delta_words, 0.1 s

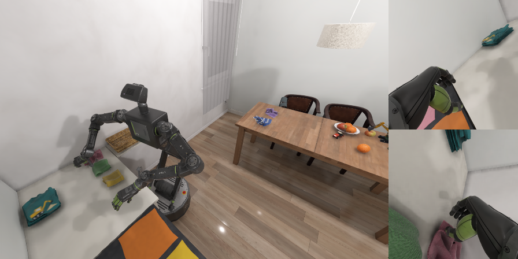R -1035 977 886, -35 79 51, -81 2 -59, 29, tips 15 25 124, 21 69 125, 4 69 125, -12 69 122, -28 71 109. L -456 843 455, -36 91 -22, 76 42 49, 51, tips 15 -14 125, 21 -80 125, 4 -80 126, -13 -81 122, -28 -82 110. Base. Camera 1774, -2 58 81, 100 4 0

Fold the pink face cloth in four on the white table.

R left 1 down 2 away 1 tipaway 4 cw 6 tipright 6 close 1i500500500m500499500r500500500l500500500 L right 0 open 1t499500500i500500500m500500500r500500500l500501500 B500500500
